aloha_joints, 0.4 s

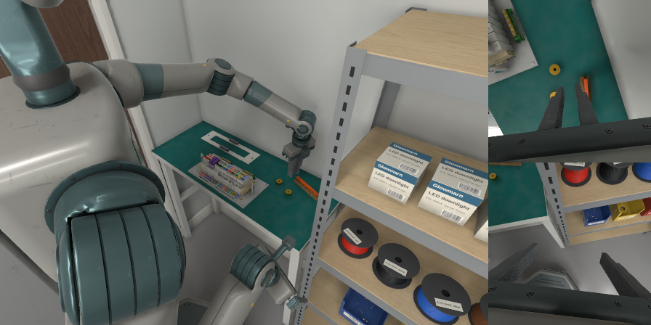R joints -18 9 -17 143 0 -95 20, 373 -162 133, 46 12 -88, 3 -99 -12, 128. L joints 74 24 -107 68 -100 69 -34, 681 217 85, -2 12 -99, 99 11 -1, 23. Torso joints 901. Base. Camera 122 -442 883, 34 67 -66, 87 -49 -5
[1.298, 0.417, -1.866, 1.187, -1.741, 1.206, -0.600, 0.18, -0.311, 0.155, -0.295, 2.499, 0.006, -1.658, 0.343, 1.00, 0.901, 0.000, 0.000, 0.000]

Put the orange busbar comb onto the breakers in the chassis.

[1.230, 0.198, -1.846, 0.818, -1.711, 1.187, -0.781, 0.18, -0.312, 0.155, -0.295, 2.500, 0.006, -1.657, 0.343, 1.00, 0.901, 0.000, 0.000, 0.000]
